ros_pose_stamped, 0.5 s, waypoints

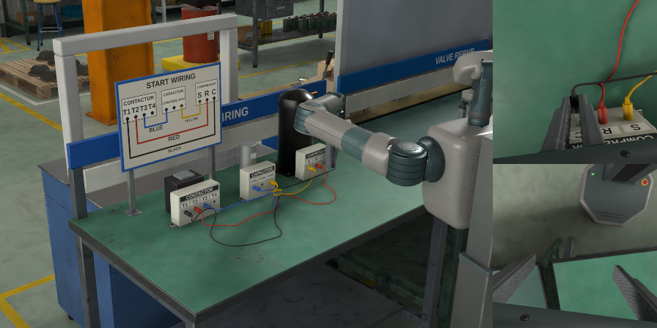R 343 -280 256, 0 0 -100, 0 100 0, 128. L 731 71 58, 0 0 -100, -27 96 0, 14. Base. Camera -1347 1407 1066, 84 -39 -38, -42 -91 0
right_pose: {position: {x: 0.3427, y: -0.2803, z: 0.2558}, orientation: {x: 0.000, y: -1.000, z: -0.001, w: 0.001}}
right_gripper: {position: 0.1280}
left_pose: {position: {x: 0.7315, y: 0.0712, z: 0.0577}, orientation: {x: -0.136, y: 0.991, z: 0.001, w: 0.000}}
left_gripper: {position: 0.0136}
base: {forward: 0.0000, left: 0.0000, turn_left: 0.000}

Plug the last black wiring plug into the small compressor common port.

right_pose: {position: {x: 0.3429, y: -0.2804, z: 0.2557}, orientation: {x: 0.000, y: -1.000, z: -0.001, w: 0.001}}
left_pose: {position: {x: 0.7396, y: 0.0734, z: 0.0576}, orientation: {x: -0.137, y: 0.991, z: 0.002, w: 0.002}}
left_gripper: {position: 0.0000}
base: {forward: 0.0000, left: -0.0001, turn_left: 0.000}
